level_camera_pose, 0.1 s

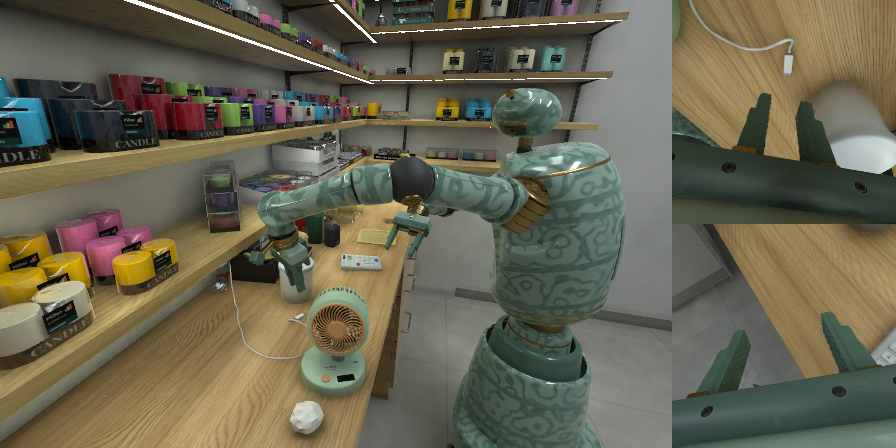R 199 408 920, -48 65 -60, -79 -1 62, 70. L -93 417 721, 17 97 16, -60 -3 80, 26. Camera 526, 0 34 94, 100 -1 0
R550602480452565440421499562070 L477604430517597516440497580026

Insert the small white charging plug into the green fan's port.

L476615432519597517433500574026
